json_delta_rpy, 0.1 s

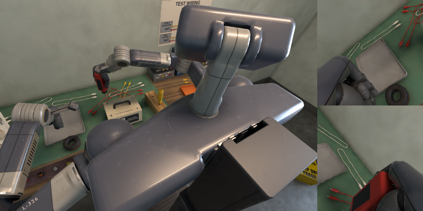R 549 151 262, 6 14 -99, 90 43 11, 36, tips 8 14 123, 20 63 126, 6 67 127, -12 55 122, -28 56 109. L 395 369 219, 0 0 -100, -100 0 0, 0, tips 21 -44 80, 18 -47 124, 6 -43 74, -10 -40 66, -22 -39 59. Base. Camera -118 230 789, 57 -38 -73, -48 -87 8

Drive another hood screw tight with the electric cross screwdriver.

{"right": {"position": {"x": 0.0, "y": 1.3, "z": 2.1}, "rotation": {"roll": -0.1, "pitch": 0.1, "yaw": 3.0}, "grip": 0.22}}
